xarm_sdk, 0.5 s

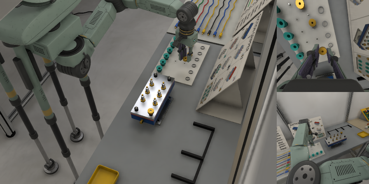R 586 342 926, 0 0 -100, 98 -19 0, 23. Base. Camera 1073 -720 2029, -39 53 -75, 85 52 -8
arm.set_servo_cartesian([586.1, 341.7, 926.3, 179.8, -0.2, 78.8])
arm.set_gripper_position(164)
base.move(0.0, 0.0, 0.0)

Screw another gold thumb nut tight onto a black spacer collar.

arm.set_servo_cartesian([578.3, 252.5, 977.6, 180.0, 0.4, 128.6])
arm.set_gripper_position(62)
base.move(-0.1, 0.1, 0.0)
